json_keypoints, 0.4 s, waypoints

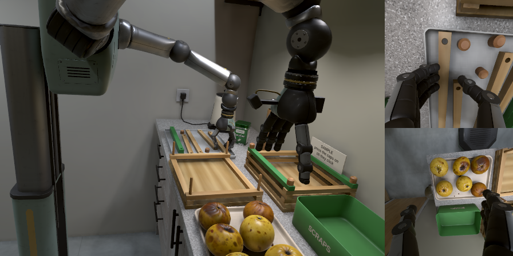R 505 -454 301, 0 0 -100, 0 100 0, 126, tips 0 -75 145, 23 74 147, 0 74 147, -23 74 147. L 622 279 35, -5 1 -100, -100 0 5, 35, tips 0 27 145, 23 -26 146, 0 -26 147, -23 -26 147. Base. Camera 198 -934 521, 21 93 -31, 98 -19 8
{"right": {"points": [505.0, -454.2, 421.5, 504.8, -527.1, 301.4, 504.8, -381.0, 301.6], "thumb": [0.0, -75.3, 145.1], "index": [23.0, 73.7, 146.7], "middle": [0.0, 73.7, 146.7], "ring": [-23.0, 73.7, 146.7]}, "left": {"points": [627.5, 278.1, 154.9, 594.1, 278.8, 36.4, 649.2, 278.9, 33.7], "thumb": [0.0, 26.9, 144.9], "index": [23.0, -26.3, 146.4], "middle": [0.0, -26.0, 146.8], "ring": [-23.0, -25.8, 146.7]}, "base": [0.0, 0.0, 0.000]}

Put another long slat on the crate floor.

{"right": {"points": [505.0, -453.3, 421.8, 504.9, -526.3, 301.8, 504.9, -380.2, 301.9], "index": [23.0, 73.6, 146.8], "middle": [0.0, 73.6, 146.8], "ring": [-23.0, 73.6, 146.8]}, "left": {"points": [618.2, 278.3, 153.9, 584.6, 279.9, 35.6, 637.6, 278.4, 32.5], "thumb": [0.0, 26.4, 144.7], "index": [23.0, -24.7, 146.4], "middle": [0.0, -24.0, 145.8], "ring": [-23.0, -25.6, 146.8]}, "base": [0.1, -0.3, 0.000]}
